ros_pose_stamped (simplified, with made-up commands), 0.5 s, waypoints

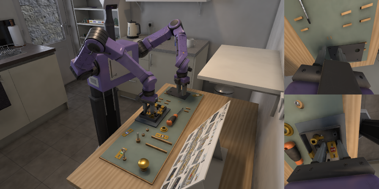R 395 -44 41, 0 0 -100, -98 -20 0, 36. L 445 231 73, 2 7 -100, -97 25 0, 37. Base. Camera 984 -720 679, -59 63 -50, 74 67 -3
right_pose: {position: {x: 0.3951, y: -0.0444, z: 0.0413}, orientation: {x: -0.775, y: 0.632, z: 0.000, w: 0.001}}
right_gripper: {position: 0.0363}
left_pose: {position: {x: 0.4446, y: 0.2310, z: 0.0732}, orientation: {x: -0.613, y: 0.789, z: 0.023, w: 0.029}}
left_gripper: {position: 0.0373}
base: {forward: 0.0000, left: 0.0000, turn_left: 0.000}

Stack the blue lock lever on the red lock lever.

right_pose: {position: {x: 0.3949, y: -0.0455, z: 0.0603}, orientation: {x: -0.774, y: 0.633, z: 0.000, w: 0.001}}
right_gripper: {position: 0.0303}
left_pose: {position: {x: 0.4538, y: 0.2516, z: 0.0701}, orientation: {x: -0.592, y: 0.806, z: 0.018, w: 0.022}}
base: {forward: 0.0001, left: 0.0000, turn_left: 0.000}
